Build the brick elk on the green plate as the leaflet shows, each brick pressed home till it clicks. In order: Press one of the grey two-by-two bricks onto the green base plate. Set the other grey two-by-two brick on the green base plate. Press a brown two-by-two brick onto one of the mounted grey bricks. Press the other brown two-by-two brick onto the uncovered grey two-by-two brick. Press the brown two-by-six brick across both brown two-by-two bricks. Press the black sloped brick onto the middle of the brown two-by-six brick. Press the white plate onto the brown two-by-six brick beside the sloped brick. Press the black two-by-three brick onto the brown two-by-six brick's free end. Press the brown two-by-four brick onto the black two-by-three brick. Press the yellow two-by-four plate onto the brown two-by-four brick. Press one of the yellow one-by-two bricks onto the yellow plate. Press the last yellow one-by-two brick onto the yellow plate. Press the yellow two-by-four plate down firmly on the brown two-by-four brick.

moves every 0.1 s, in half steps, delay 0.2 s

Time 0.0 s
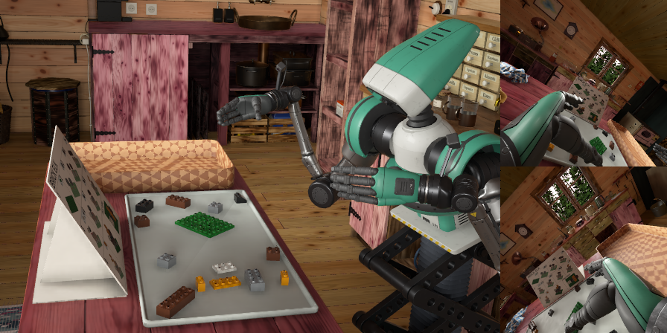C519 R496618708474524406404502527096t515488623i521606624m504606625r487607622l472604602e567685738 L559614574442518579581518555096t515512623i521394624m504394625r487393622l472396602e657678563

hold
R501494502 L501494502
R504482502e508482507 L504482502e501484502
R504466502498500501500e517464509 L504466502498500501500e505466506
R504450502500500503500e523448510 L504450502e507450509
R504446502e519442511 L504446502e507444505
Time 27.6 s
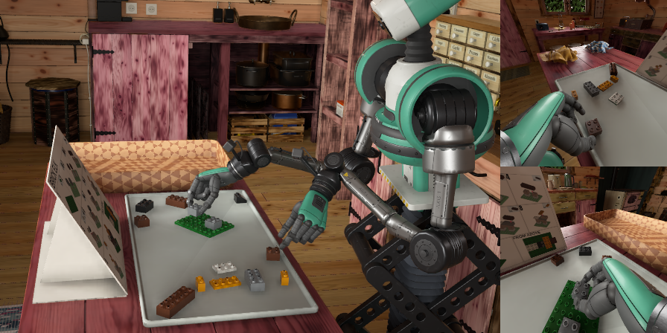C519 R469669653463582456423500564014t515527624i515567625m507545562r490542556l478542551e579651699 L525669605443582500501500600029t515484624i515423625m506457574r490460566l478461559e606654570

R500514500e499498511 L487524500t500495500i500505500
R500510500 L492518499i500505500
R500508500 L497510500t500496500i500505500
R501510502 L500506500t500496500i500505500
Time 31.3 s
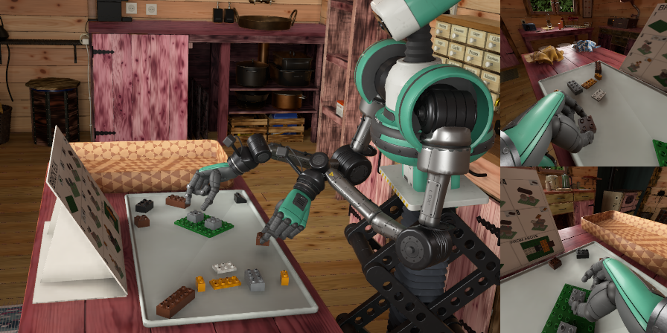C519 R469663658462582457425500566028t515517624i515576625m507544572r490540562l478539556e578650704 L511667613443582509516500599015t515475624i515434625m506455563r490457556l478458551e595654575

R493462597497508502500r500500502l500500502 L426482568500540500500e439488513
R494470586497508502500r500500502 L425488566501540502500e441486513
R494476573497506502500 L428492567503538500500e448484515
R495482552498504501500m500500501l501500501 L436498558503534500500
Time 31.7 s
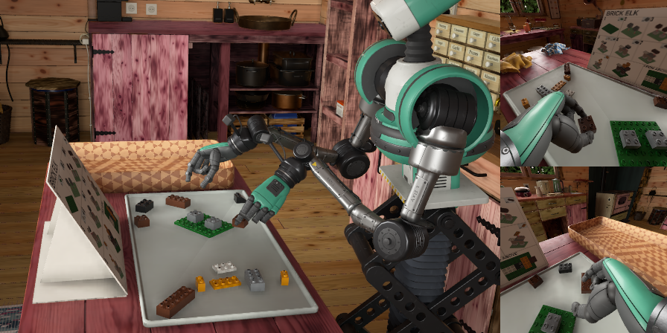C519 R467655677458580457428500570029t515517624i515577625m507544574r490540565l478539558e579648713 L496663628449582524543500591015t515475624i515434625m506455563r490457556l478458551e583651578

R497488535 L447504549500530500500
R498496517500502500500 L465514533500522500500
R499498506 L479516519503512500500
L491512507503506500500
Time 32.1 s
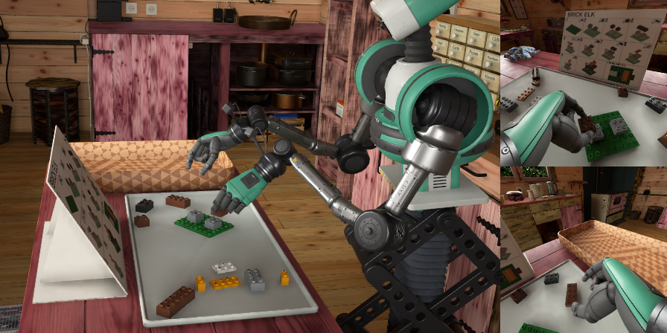C519 R466651687456579457430500571029t515517624i515577625m507544574r490540566l479539559e580646716 L484664640456583535562500578015t515475624i515434625m506455563r490457556l478458551e575648581

hold
hold
hold
hold
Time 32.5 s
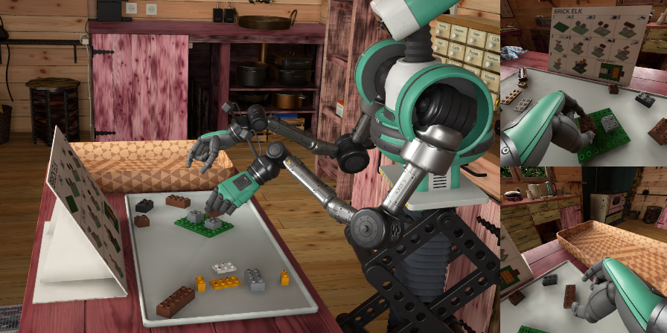C519 R466651687456579457431500572029t515517624i515577625m507544575r490540566l479539559e580647716 L482665641457582538565499576015t515475624i515434625m506455563r490457556l478458551e575648581

L502500499
L504500499
hold
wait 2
L498504501498498501500
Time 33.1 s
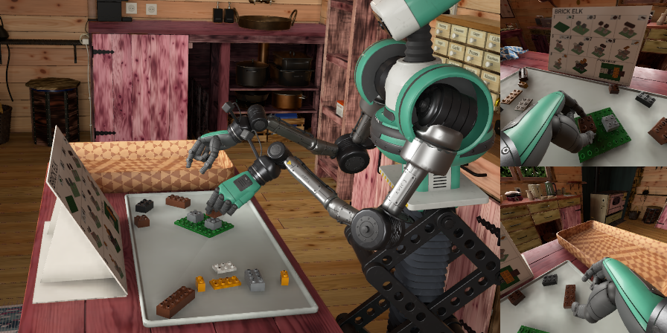C519 R466651687456579457431500572029t515517624i515577625m507544575r490540566l479539559e580647716 L483665641457582538565499576015t515475624i515434625m506455563r490457556l478458551e575648581

L498510501498496501500
L498512501
L498512501
L500510500
L500510500
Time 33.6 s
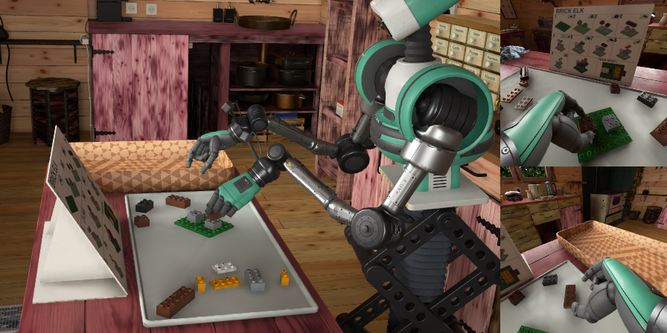C519 R466651687456579457431500572029t515517624i515577625m507544575r490540566l479539559e580647716 L482667642456582537564500577015t515475624i515434625m506455563r490457556l478458551e575648582

L500512500
L500516500
L500522500
L500526500
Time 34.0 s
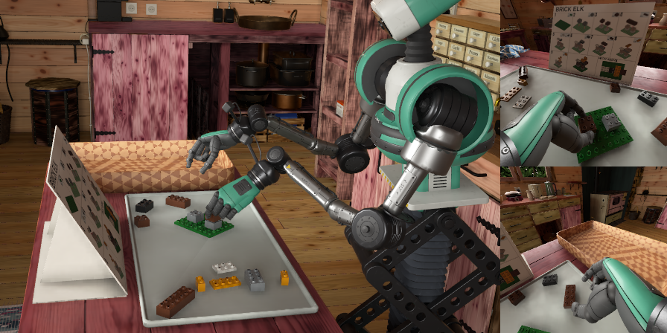C519 R466651687456579457431500572029t515517624i515577625m507544575r490540566l479539559e580646716 L482669642456582537564500577015t516475624i516434625m506455563r490457556l478458551e576648581

L500526500
L500530500
hold
L500522500
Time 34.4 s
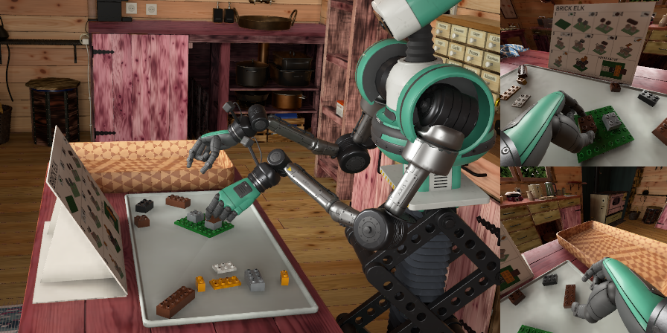C519 R467651687456579457431500572029t515517624i515577625m507544575r490540566l479539559e580647716 L483671641455581537564500577015t517475624i516434625m506455563r490457556l478458551e577649581

hold
hold
L498512501
L500506500t499483496i502516495
L498502501t500494499i501506499
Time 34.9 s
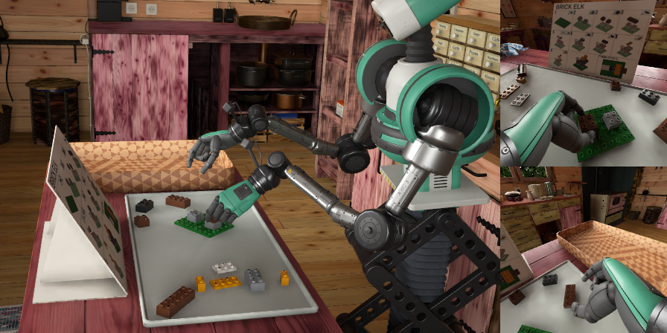C519 R467651687456579457431500572029t515517624i515577625m507544575r490540566l479539559e580647716 L483671641455581537564500577015t518475624i516434625m506455563r490457556l478458551e577649581

L498502501t500501500i500499500e493498498
L500500500t500501500i500499500
L500498500t500502500i500499500
L500492500t500502500i500498500
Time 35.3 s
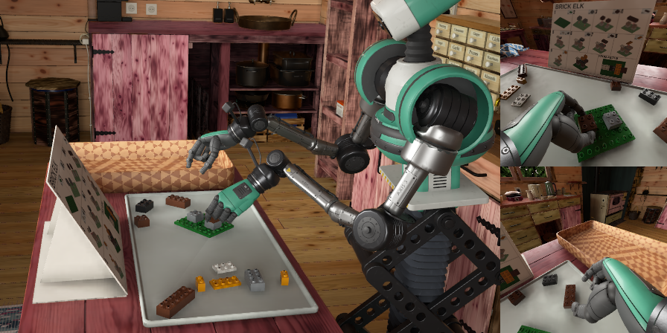C519 R466651687456579457431500572029t515517624i515577625m507544575r490540566l479539559e580647716 L482671642456582537564500577017t518476624i516432625m506455563r490457556l478458551e576649581

R500498500 L500486500t500505500i500494500m500500502r500501501l500501501
R495492494 L500478500t499504500m500501506r500501502
R489488483500502500500 L500470497t498502500i499497500m500502507r500502506l500501504
R476492463500506500500 L499460488500504500500t498503500i499496500m500501507r500501504
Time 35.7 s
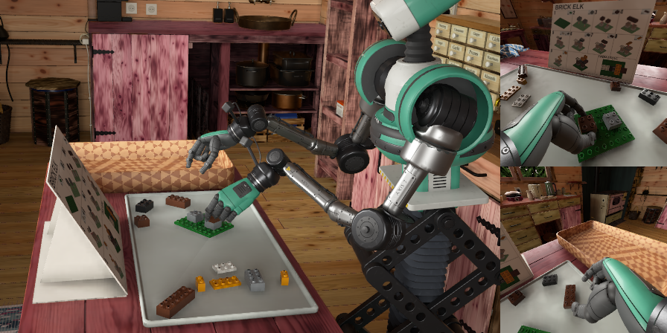C519 R466651687456579457431500572029t515517624i515577625m507544575r490540566l479539559e579647716 L482669641456582537564500577023t518480624i516428625m506456564r490457556l478459551e575648581

R464502442498510501500 L495452474497512500500m500500505r500501506l501501506e478490459
R454512425498514501500 L488454446496522501500t499502500r500501505l501501504e475486423
R446520415500516503500 L484462421494532499500m500499502l500500503e492488409
R444526409500516503500e442488439 L483474407493536498500i500499500r500500502l500500502e509490404
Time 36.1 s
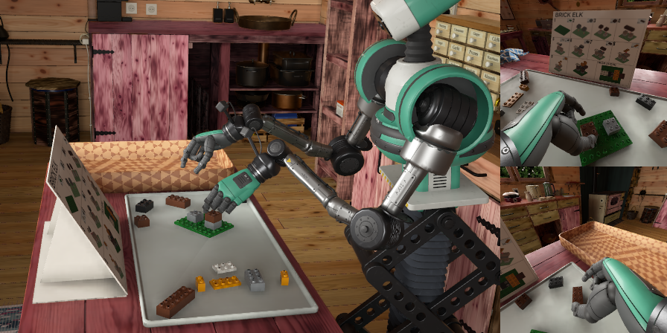C519 R460650679453579459434500575029t515517624i515577625m507544575r490540566l479539559e571647707 L482661638458582538568501573028t516483624i515424625m506457573r490459563l478460557e572647574

R445532411500516503500e434476461 L485482403493538498500m500500501r500500501e511482400
R447538417500516503500e429464474 L483488401492538499500e513474396
R450542423500516503500e428458473 L482492402492538499500e513464400
R459540435498514501500e438458473 L481498401492538499500e514458405
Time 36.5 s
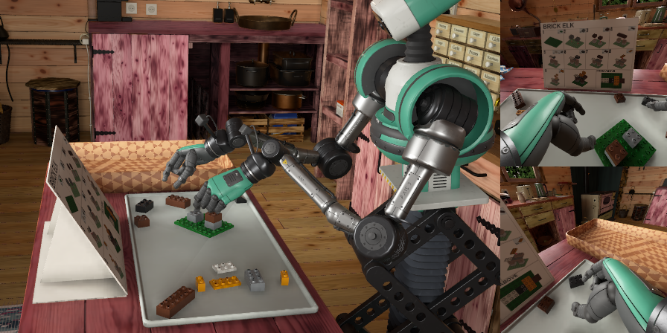C519 R448656661448578465444500583029t515517624i515577625m507544575r490540566l479539559e558643697 L479656619470585543584503554029t515484624i515423625m506456574r490460566l478461559e574643553

R468538449498512501500e451464473 L482502400493538498500e515454412
R480534468498508501500e470478475 L483504401493536498500e514450420
R489526483 L483504404493536498500
R498514494500502500500 L483506404492538499500
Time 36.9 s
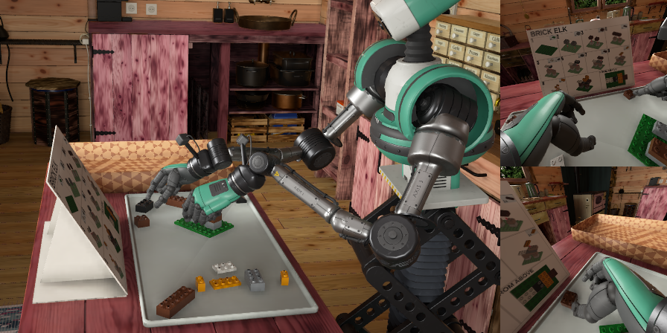C519 R440665648444577470452500588029t515517624i515577625m507544575r490540566l479539559e547636691 L475656599483588545596504529029t515484624i515423625m506457574r490460566l478461559e576634535

L483510404492538499500
R500500500 L483510404494538499500
L483512404494538499500
L484516406493538498500
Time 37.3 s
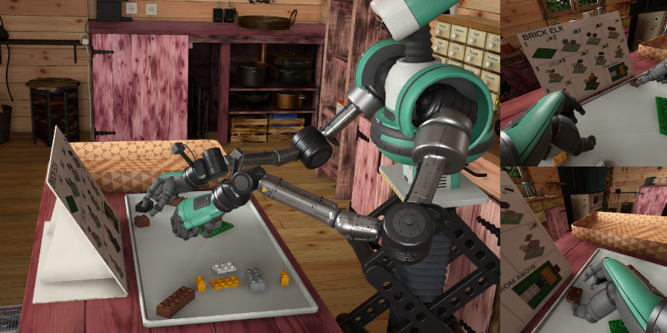C519 R439667647443577471454500589029t515517624i515577625m507544575r490540566l479539559e547635689 L472658578495590543600504503029t515484624i515423625m506457574r490460566l478461559e576624525

L483518407492538499500
L482520410492538499500
L485522413492536499500
L489524425493532498500
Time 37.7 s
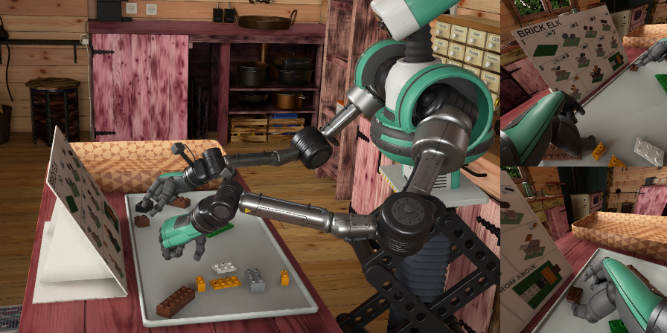C519 R439667647443577470454500589029t515517624i515577625m507544575r490540566l479539559e547635689 L468661558507592538597503476029t515484624i515423625m506457574r490460566l478461559e570620525

L490524439494526499500
L492524458496520501500
L495520474496512501500
L500512487
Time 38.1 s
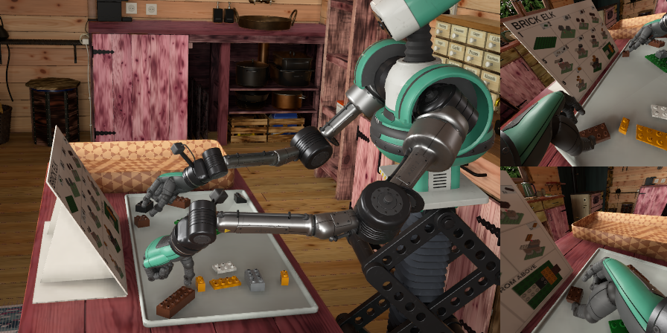C519 R439667647443577470454500589029t515517624i515577625m507544575r490540566l479539559e547635689 L466666543515593533590501456029t515484624i515423625m506457574r490460566l478461559e560616531

L502504496
hold
hold
R496506498
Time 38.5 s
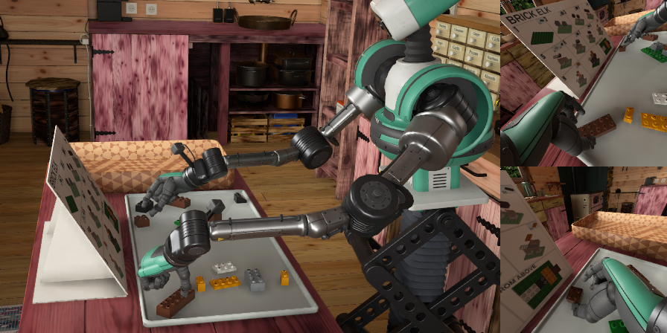C519 R439667647443577470453500589029t515517624i515577625m507544575r490540566l479539559e547635689 L466668540516594531588500453029t515484624i515423625m506457574r490460566l478461559e558615531

R491512495
R485520491
R485526491t500502500i500497500
R488524494t500505500i500495500
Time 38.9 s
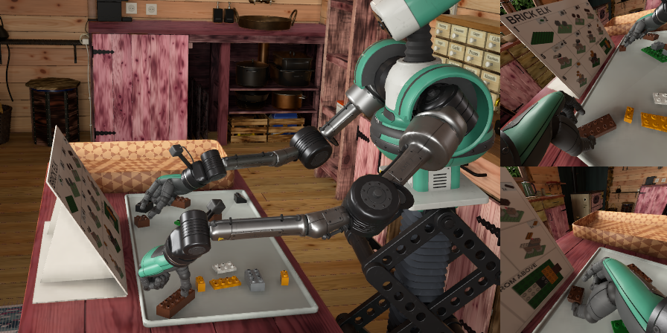C519 R437670646443577470453500588029t515517624i515577625m507544575r490540566l479539559e546634687 L466668540516594530588500453029t515484624i515423625m506457574r490460566l478461559e559616531

R492518496498500501500i500495500
R497510500t500504500i500495500
R500506500t500503500i500495500
Rt500503500i500495500
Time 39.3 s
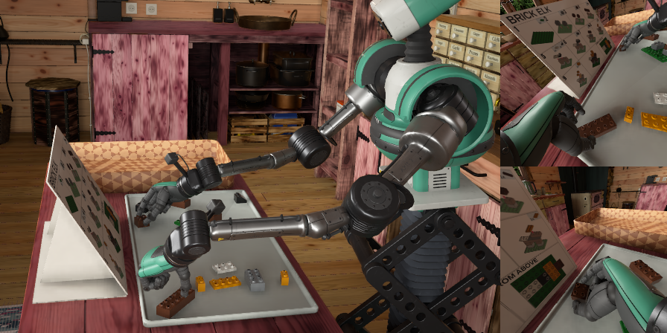C519 R435674645443576470454500589021t515521624i515571626m507544575r490540566l479539559e545634685 L466668540516594530588500453029t515484624i515423625m506457574r490460566l478461559e559616531

Rt500503500i500494500
Rt500504500i500494500
Ri501495499m500500499
Rt501513497i502487496m500500497r500501498l500500498
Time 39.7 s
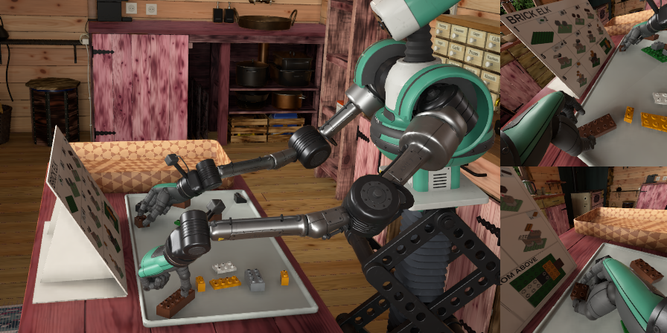C519 R435674645443576470454500589017t515523624i515567626m507544575r490540566l479539559e545634684 L466668540516594530588500453029t515484624i515423625m506457574r490460566l478461559e559616531

Rt501521494i503480493r500500497
R500498500t502523493i503479492m500500497r500500497l501500497
R500494500t502524493i503477492m500500497r500500497
R503486500m500500497r500500497l501501498
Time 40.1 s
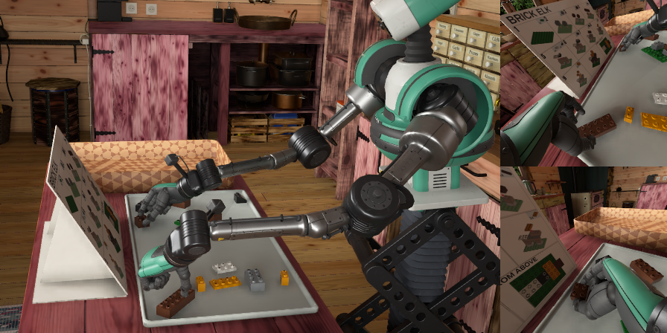C519 R435674645443576470454500589015t515524624i515565625m507544572r490540563l479539557e545634684 L466668540516594530588500453029t515484624i515423625m506457574r490460566l478461559e559616531

R512474503500496500500m500500497r500500497l500500498
R527464509500492500500m500500497r500500497l500500498
R552458518500482500500e533526571
R578460525499474498500m500500497r500501497l500501498e550530596
